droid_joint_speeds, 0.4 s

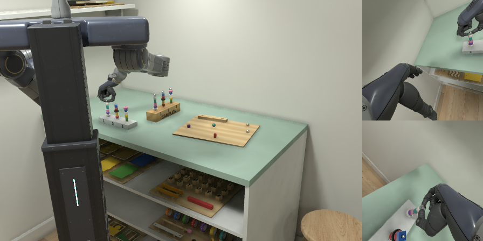R joints 22 71 -86 47 100 -50 -46, 648 -80 107, 2 3 -100, 51 86 3, 3, tips 18 33 106, 19 59 108, 6 44 65, -10 42 58, -21 41 52. L joints -44 41 52 112 -24 -98 -24, 495 182 218, 0 0 -100, -100 0 0, 96, tips 15 12 123, 21 -106 124, 4 -106 125, -13 -107 122, -28 -104 102. Torso joints 633. Base. Camera -1185 -183 683, 92 -15 -36, -17 -99 -2

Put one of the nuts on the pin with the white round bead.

[0.08, 0.04, -0.18, 0.20, -0.15, 0.22, 0.49, 1.00, 0.000, 0.000, 0.000, 0.000, 0.000, 0.000, 0.000, 0.000, 0.000, 0.000, 0.000, 0.000, 0.000, 0.000, 0.000, -0.01, -0.01, 0.01, 0.00, 0.01, 0.01, 0.00, 0.00, 0.000, 0.000, 0.000, 0.000, 0.000, 0.000, 0.000, 0.000, 0.000, 0.000, 0.000, 0.000, 0.000, 0.000, 0.000, 0.003, 0.000, 0.000, 0.000]
